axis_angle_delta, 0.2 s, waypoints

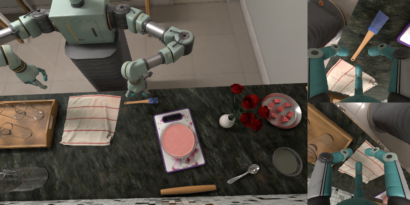R 370 -227 1109, 0 0 -100, -17 99 0, 34, tips 0 -25 147, 21 12 146, -22 13 147. L 402 273 1008, 0 0 -100, 45 89 0, 45, tips 0 31 133, 27 -15 133, -27 -15 133. Base. Camera 806 382 1899, -36 -3 -93, 3 100 -4

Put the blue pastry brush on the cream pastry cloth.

right position: 0.0 0.0 0.0; rotation: -0.16 0.45 0.88 0.1; gripper: 3.3; thumb: 0.0 0.0 0.0; index: 0.0 0.0 0.0; middle: 0.0 0.0 0.0
left position: 0.1 0.0 -0.4; gripper: 4.6; thumb: 0.0 0.1 0.0; index: 0.0 -0.1 -0.1; middle: 0.0 0.0 0.0
base: 0.0 0.0 0.0
